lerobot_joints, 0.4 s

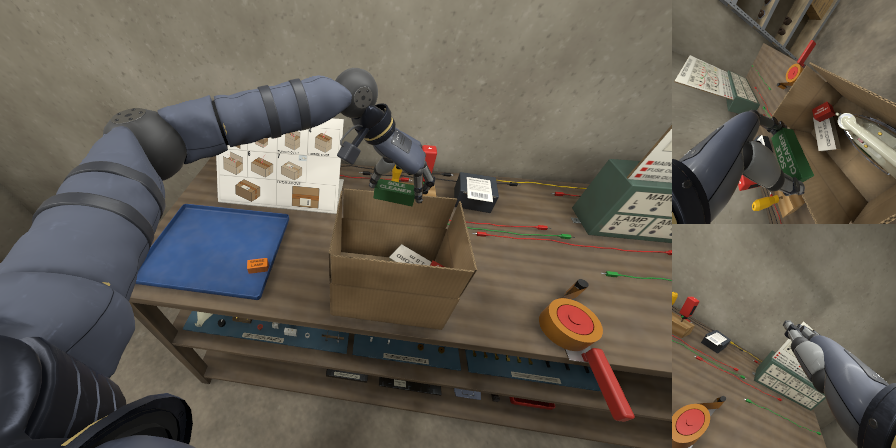R joints 28 101 -26 111 89 -21 11, 548 -428 425, 52 11 -85, 83 18 53, 30, tips 56 104 74, 27 144 97, 4 153 102, -18 145 97, -40 123 85. L joints 90 36 -86 83 101 -60 -45, 622 110 303, 24 10 -97, -12 99 7, 82, tips 14 2 125, 24 -97 127, 6 -92 125, -10 -43 56, -22 -42 51. Torso joints 781. Base. Head 23 46. Camera 125 32 694, 64 28 -71, 40 -92 0
{"right_j1.pos": 28.3, "right_j2.pos": 100.9, "right_j3.pos": -26.0, "right_j4.pos": 111.3, "right_j5.pos": 89.1, "right_j6.pos": -20.5, "right_j7.pos": 11.4, "right_grip.pos": 31, "right_thumb_x.pos": 55.7, "right_thumb_y.pos": 103.7, "right_thumb_z.pos": 74.1, "right_index_x.pos": 27.1, "right_index_y.pos": 143.6, "right_index_z.pos": 97.1, "right_middle_x.pos": 4.2, "right_middle_y.pos": 153.3, "right_middle_z.pos": 102.1, "right_ring_x.pos": -17.6, "right_ring_y.pos": 145.0, "right_ring_z.pos": 97.4, "right_little_x.pos": -40.0, "right_little_y.pos": 122.8, "right_little_z.pos": 85.2, "left_j1.pos": 90.1, "left_j2.pos": 36.5, "left_j3.pos": -86.4, "left_j4.pos": 82.7, "left_j5.pos": 100.7, "left_j6.pos": -59.6, "left_j7.pos": -44.8, "left_grip.pos": 86, "left_thumb_x.pos": 14.1, "left_thumb_y.pos": 2.5, "left_thumb_z.pos": 125.0, "left_index_x.pos": 24.2, "left_index_y.pos": -97.1, "left_index_z.pos": 127.0, "left_middle_x.pos": 5.8, "left_middle_y.pos": -92.5, "left_middle_z.pos": 125.3, "left_ring_x.pos": -10.3, "left_ring_y.pos": -42.8, "left_ring_z.pos": 56.2, "left_little_x.pos": -21.8, "left_little_y.pos": -41.6, "left_little_z.pos": 51.3, "t1.pos": 781.0, "forward.pos": 0.0, "left.pos": 0.0, "turn_left.pos": 0.0, "pan.pos": 23.5, "tilt.pos": 45.5}

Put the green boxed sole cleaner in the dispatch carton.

{"right_j1.pos": 28.4, "right_j2.pos": 101.0, "right_j3.pos": -25.8, "right_j4.pos": 111.5, "right_j5.pos": 88.9, "right_j6.pos": -20.7, "right_j7.pos": 11.8, "right_grip.pos": 31, "right_thumb_x.pos": 55.5, "right_thumb_y.pos": 103.9, "right_thumb_z.pos": 74.5, "right_index_x.pos": 26.9, "right_index_y.pos": 143.1, "right_index_z.pos": 97.2, "right_middle_x.pos": 4.3, "right_middle_y.pos": 153.0, "right_middle_z.pos": 102.4, "right_ring_x.pos": -17.5, "right_ring_y.pos": 144.7, "right_ring_z.pos": 97.6, "right_little_x.pos": -40.1, "right_little_y.pos": 122.7, "right_little_z.pos": 84.5, "left_j1.pos": 90.0, "left_j2.pos": 29.2, "left_j3.pos": -86.2, "left_j4.pos": 75.2, "left_j5.pos": 100.9, "left_j6.pos": -59.1, "left_j7.pos": -46.7, "left_grip.pos": 71, "left_thumb_x.pos": 13.6, "left_thumb_y.pos": -15.3, "left_thumb_z.pos": 126.3, "left_index_x.pos": 23.6, "left_index_y.pos": -93.3, "left_index_z.pos": 128.0, "left_middle_x.pos": 5.8, "left_middle_y.pos": -80.4, "left_middle_z.pos": 124.2, "left_ring_x.pos": -10.6, "left_ring_y.pos": -42.3, "left_ring_z.pos": 55.7, "left_little_x.pos": -21.1, "left_little_y.pos": -40.7, "left_little_z.pos": 52.1, "t1.pos": 780.6, "forward.pos": 0.0, "left.pos": 0.0, "turn_left.pos": 0.0, "pan.pos": 23.5, "tilt.pos": 45.5}
